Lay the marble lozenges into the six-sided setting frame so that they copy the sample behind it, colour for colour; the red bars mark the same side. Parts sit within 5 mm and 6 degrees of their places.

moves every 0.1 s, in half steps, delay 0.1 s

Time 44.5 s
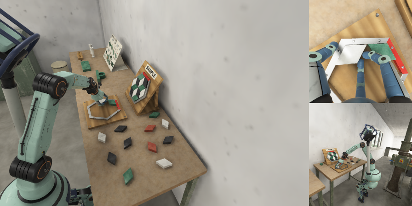C539 R409714502517590539581510442049t500433645i512508647m487508646e390612404

Rt500505501
hold
hold
R500486500
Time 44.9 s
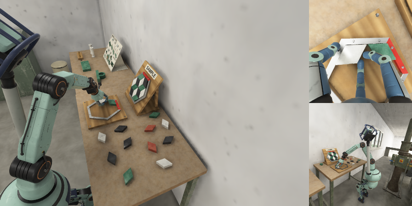C539 R409714502517590539581510442046t500438646i513508647m487508646e390612404

R504468498
R518446486500506500500
R536434473500512500500
R562446453500516500500
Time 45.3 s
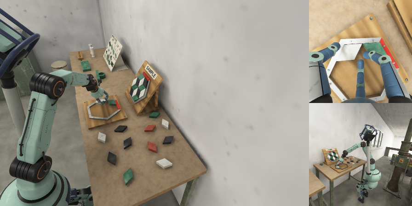C539 R412705500518590539579510440046t500438647i513508647m487508646e390609400

R584472439498518501500
R594490430498518501500
R595498429500518500500
R595500429499518498500
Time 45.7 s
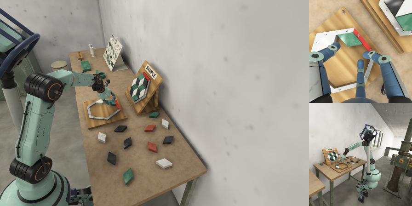C539 R430699486522591536571510430046t500438647i513508647m487508646e393605390

R595500429497518499500
R595500429497518499500
R595500429499518498500
R594500430499518498500
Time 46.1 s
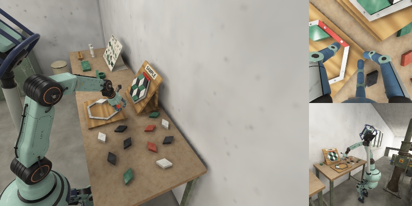C539 R454699469528591532559510420046t500438647i513508647m487508646e397603382

R594500430497518499500
R595500429497520499500
R595500427499520498500
R595498427499518498500
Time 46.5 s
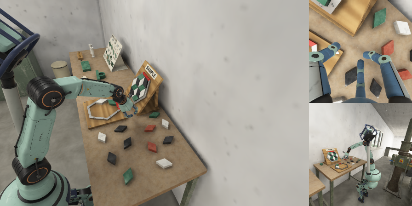C539 R472699455531591528549509413046t500438647i513508647m487508646e401603379

R595498429499518498500
R596500431497518497500
R595502429497518497500
R594500430498518496500
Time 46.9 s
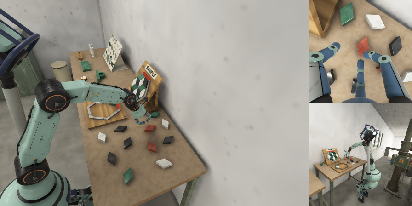C539 R493699439536591522537508408046t500438647i513508647m487508646e407605377

R594500430498520496500
R594500430499520498500
R594504430499518498500
R584514439498516496500
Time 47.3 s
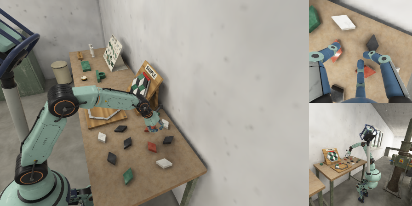C539 R514699423539591517523508403046t500438647i513508647m487508646e416610376

R568524450497514497500
R544530467497512497500
R524532481498508496500
R508524494
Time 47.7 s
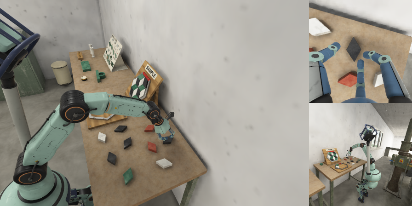C539 R527705413542590511514506401046t500438647i513508647m487508646e426617376

R502512499499502498500
R498504501
R498502501
hold
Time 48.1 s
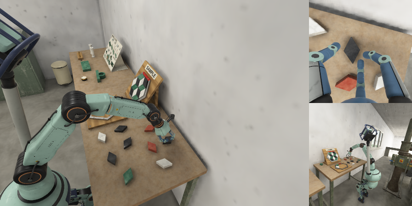C539 R527707413543590511513505401046t500438647i513508647m487508646e426618377

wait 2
R500516500
R500534500503502501500
R500538500
R498536501500500500500
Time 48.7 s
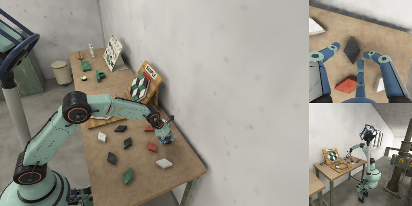C539 R527711413542590511512506401046t500438647i513508647m487508646e427619377

R498530501
R500522500
R502514499
R500510500
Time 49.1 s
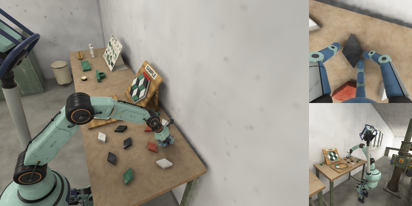C539 R527718413542590511512506401046t500438647i513508647m487508646e429621378

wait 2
R500500500
hold
Rt500510500i496497500m504497500
hold
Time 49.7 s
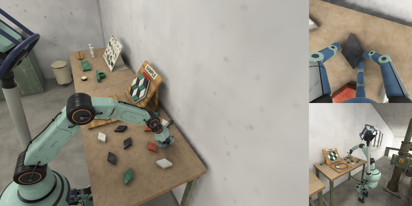C539 R527719413542590511512506401043t500440647i512508647m488508646e429621378

Rm504497500
Rt500504500
Rt500505500i498498499m504497500
Rt500507500i497497499
Rt500508500i497496499m504496500
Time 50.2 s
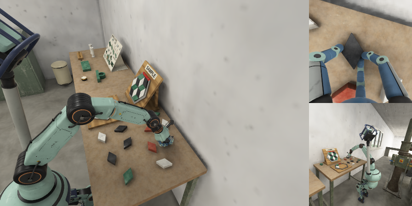C539 R527719413542590511512506401035t500446647i509506647m491506647e429621378

Rt500509500i497496499m503495499
Rt500510500i496495498m502494497
Rm499495498
hold
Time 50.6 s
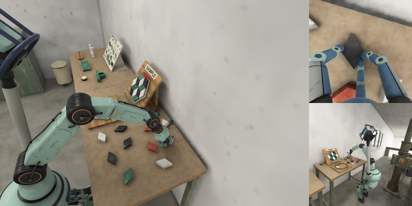C539 R527719413542590511512506401033t500447647i508505647m492506648e429621378

hold
R500486500
R496468502
R485442511500494500500
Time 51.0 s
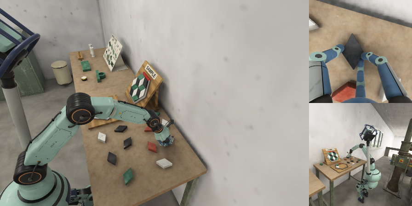C539 R527717413542590511512506401033t500447647i507506647m490506648e429621378

R467426524501486502500
R440440542501482502500
R419468558501482502500
R408486569501482502500
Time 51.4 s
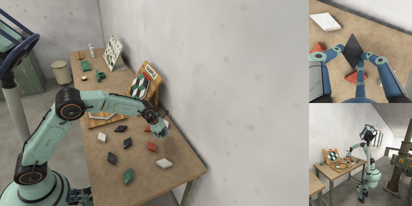C539 R517704420541590515522506403033t500447647i507506647m490506648e421614376

R405496571499480503500
R404500569499480503500
R406500568501480502500
R404498569501480502500
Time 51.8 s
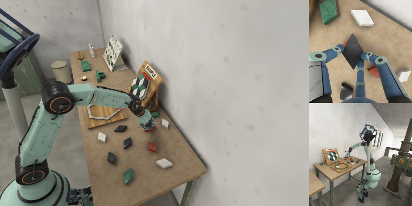C539 R494703437537590521538506408033t500447647i507506647m490506648e409607378

R404500569501480502500
R406500568501480502500
R406500568501480502500
R404500569503480501500
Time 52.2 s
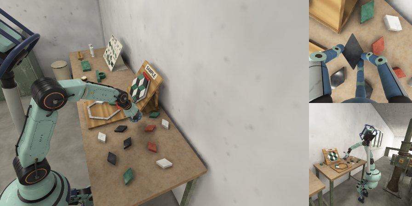C539 R476703451534591526550506414033t500447647i507506647m490506648e403604379

R405500571503480501500
R405498571501480502500
R406500568501482502500
R404500569503480501500
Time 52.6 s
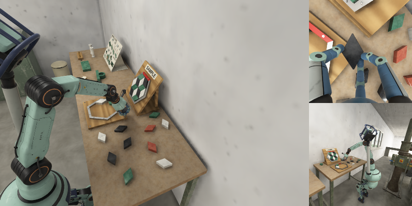C539 R455703466530590531562506422033t500447647i507506647m490506648e398603381

R404500569502480499500
R406500568500480500500
R407500567501480502500
R416502561503482501500
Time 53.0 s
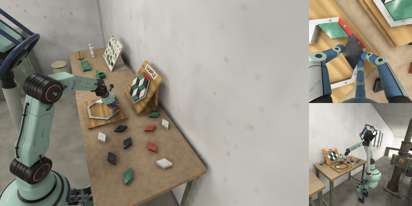C539 R431703483525590535574506433033t500447647i507506647m490506648e394604388

R428504554502486499500
R447508539502490499500
R465512524501492502500
R480508513501494502500
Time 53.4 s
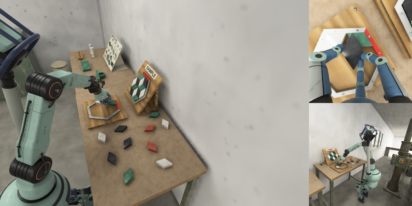C539 R419705492522590538579506439033t500447647i507506647m490506648e392606393

R492506506
hold
hold
hold
hold
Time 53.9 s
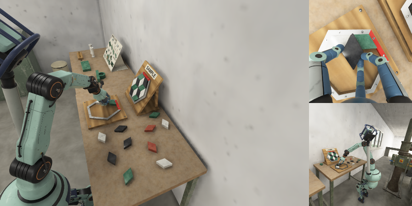C539 R417706493521590538580506441033t500447647i507506647m490506648e391607395

hold
R501504502501496502500
R501508502501494502500
R503508501499494503500
R503508501499496503500
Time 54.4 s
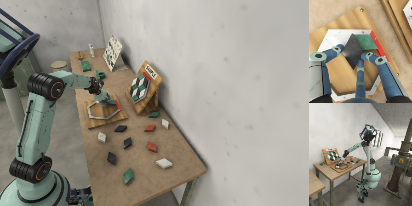C539 R417707493519590539582507443033t500447647i507506647m490506648e392607395

R503512501501498502500
R502514499502498504500
R501518497504500505500
R502518499505500507500
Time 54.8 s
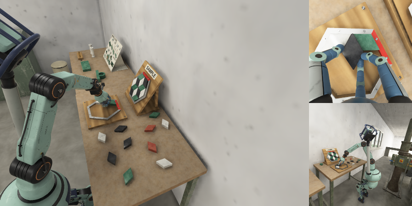C539 R418711493516590540583510444033t500447647i507506647m490506648e393608396

R502512504505500507500
R502508505
R502504504501500502500
hold
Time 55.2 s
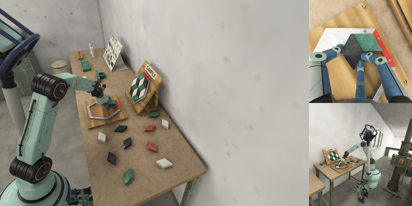C539 R418713494513590542582514445033t500447647i507506647m490506648e394609397

hold
Rt500490500i504502500m498501500
Rt500486498m496502500
Rt500486498m495503500
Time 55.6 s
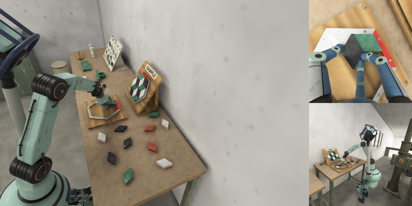C539 R418713494513590542582514445040t500440647i509507647m488506648e394609397

Rt500492499i505503500m498501500
Rt500501501i503501500
Rt500505501m501500499
Ri501499500
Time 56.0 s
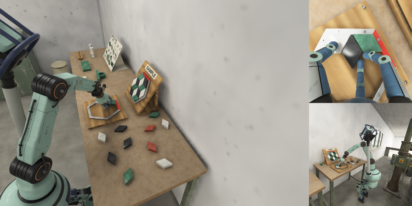C539 R418713494513590542582514445049t500434646i512509647m486508648e394609397

hold
Rt500501500
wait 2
R500484500
R503468497
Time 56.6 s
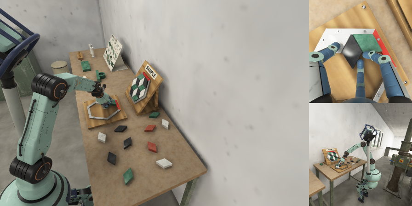C539 R418711494513590542582514445046t500438647i513508647m487508647e394608396

R516448482499504498500
R532438464497508499500
R552454440497510499500
R569478419497512497500
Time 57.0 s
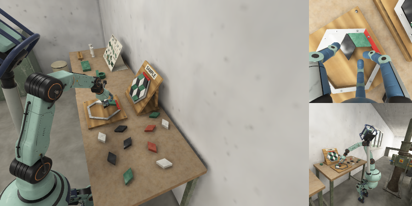C539 R425700486516590541579513441046t500438647i513508647m487508647e393604387

R577492411497512497500
R577498411497514497500
R577500411497514497500
R578500410497512497500
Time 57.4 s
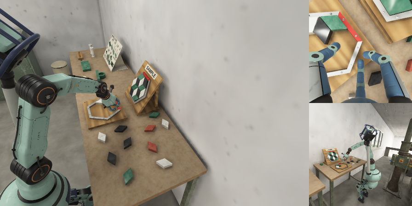C539 R442699467521590537574511433046t500438647i513508647m487508647e394600376

R578500410497512497500
R577502411497512497500
R577502411497512497500
R578500410497514497500
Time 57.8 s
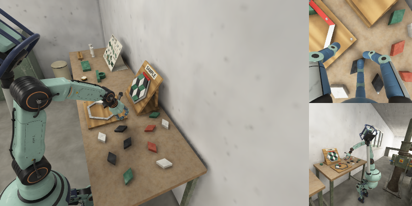C539 R457699450525590535568509428046t500438647i513508647m487508647e393599371

R577500411497514497500
R577502411497512497500
R578502409497512497500
R578502409497512499500
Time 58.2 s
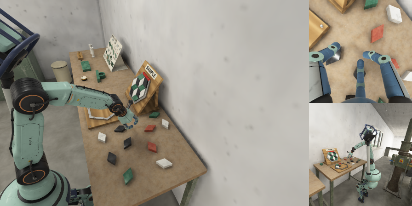C539 R473699430529590531562507422046t500438647i513508647m487508647e394598367

R578500410497512499500
R578500410499514498500
R578502410499514498500
R577502411497512499500
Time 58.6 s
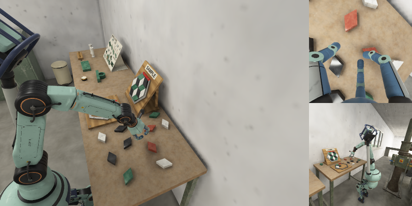C539 R491699410532590528554507416046t500438647i513508647m487508647e399599366

R577500411497512499500
R578500409499512498500
R577502411499512498500
R576504414499512498500
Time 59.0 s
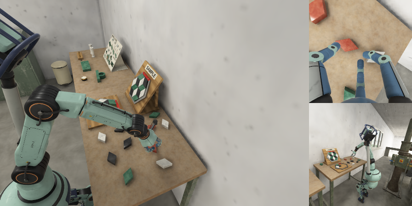C539 R510699388535590525546507411046t500438647i513508647m487508647e411604363

R566514422499510498500
R554524434499510498500
R538530457499508498500
R521532478500506500500
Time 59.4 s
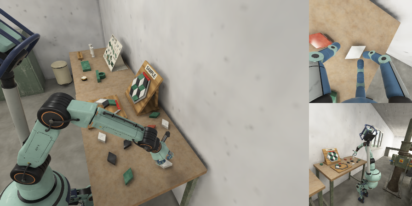C539 R522704374537590522539507408046t500438647i513508647m487508647e420610360

R508524492
R502512499
R498504501
hold
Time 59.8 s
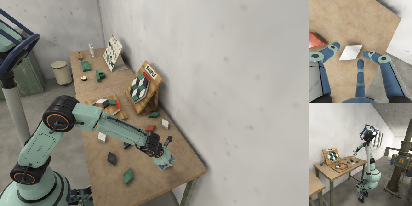C539 R523707373537590522538507408046t500438647i513508647m487508647e422611360

R500500500
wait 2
R498516501
R498534501499502498500
R498540501
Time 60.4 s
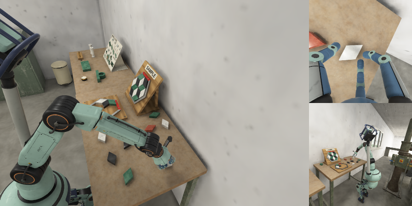C539 R522710373537590522538506408046t500438647i513508647m487508647e423612360

R501534502
R500528500
R500522500
R500516500
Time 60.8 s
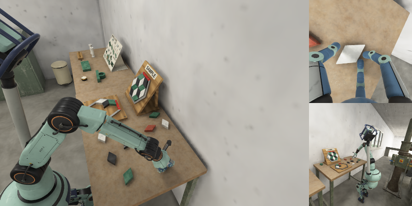C539 R522717373538590521537506407046t500438647i513508647m487508647e426614360

R498510501
R498506501
hold
hold
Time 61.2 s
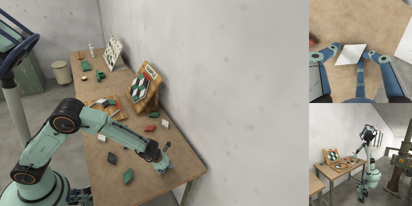C539 R522719373538590521537506407045t500438647i513508647m487508646e426614360

Rt500510500i496497500m501499500
Rm504497500
hold
Rm504497500
Rt500505500i497498499m504497500
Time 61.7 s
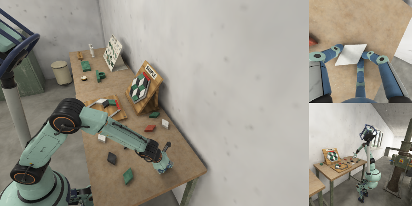C539 R522719373538590521537506407036t500445647i510506647m490506647e426614360

Rt500507500i496498498m504497499
Rt500509500i495497498m505496499
Rt500510500m504495498
Rt500510499i497496498m503494497
Rt500511499i498495498m499495498
hold
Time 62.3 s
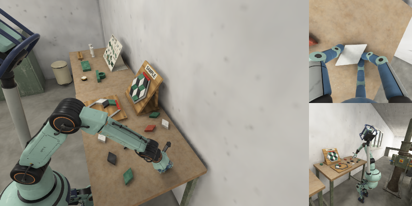C539 R522719373538590521537506407032t500447647i507506647m492506647e426614360

hold
R500484500
R499466503
R489442514498496501500
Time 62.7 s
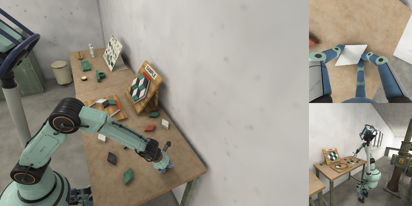C539 R522717373538590521537506407032t500448647i507506647m491506647e426614360

R474428531498492501500
R451440557498490501500
R434468578499488498500
R428486589499488498500
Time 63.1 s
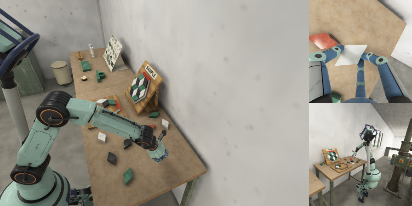C539 R513704385537590522544504410032t500448647i507506646m491506647e414606363

R427496592498488501500
R425498592498488501500
R426498590500488500500
R426500590501488502500
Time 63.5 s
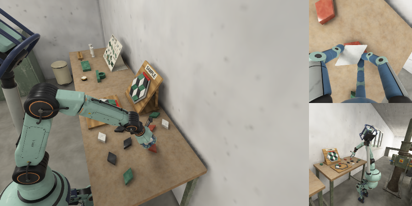C539 R496703405536590524552502414032t500448647i507506646m491506647e404601366

R424500591501488502500
R425500592501488502500
R424500591501486502500
R424500591501486502500
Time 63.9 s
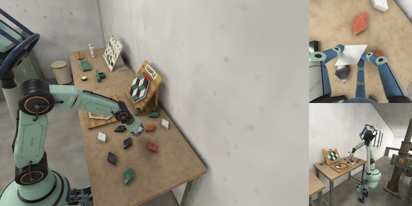C539 R482704423533591526558502419032t500448647i507506646m491506647e399600368

R425498592501488502500
R425500592501488502500
R425500592503486501500
R425500592503486501500
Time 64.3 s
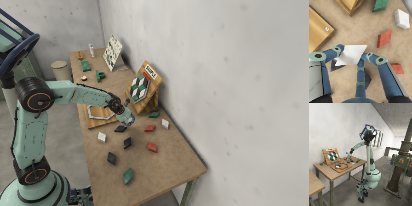C539 R463704445530591529567502426032t500448647i507506646m491506647e396600372

R422500591503488501500
R422500591502488504500
R424500591502486504500
R427498592503486503500
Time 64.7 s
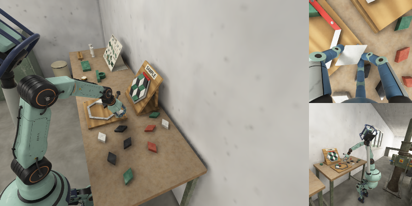C539 R446703465526591533573503432032t500448647i507506646m491506647e395601379

R428500589503488503500
R432504583503488503500
R443506569503488501500
R458510549503492501500
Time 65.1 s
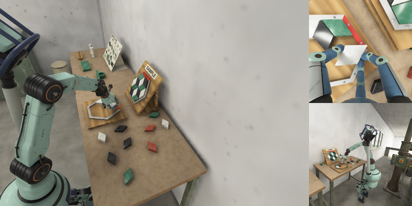C539 R433704482523591536578505438032t500448647i507506646m491506647e395604387

R473514532503494501500
R486512517
R496508506
hold
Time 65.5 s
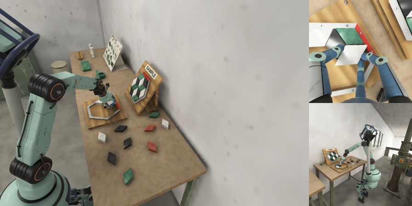C539 R428707488521590537581505441032t500448647i507506646m491506647e395606393

hold
hold
R500500500
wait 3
R500502500500498500500
R500506500498496501500
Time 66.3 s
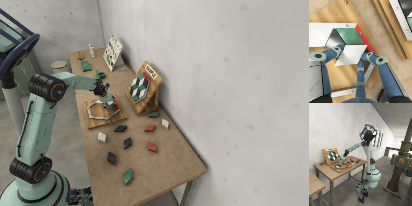C539 R428707488521590537581505441032t500448647i507506646m491506647e395607393

R500508500498496501500
R501510502501496502500
R500514500502498505500
R501516497504500509500
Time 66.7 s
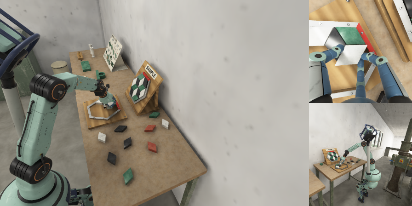C539 R428710488518591538582507444032t500448647i507506646m491506647e396607394

R503516497509500511500
R504516498511500515500
R503512501510500513500
R501506506506500508500
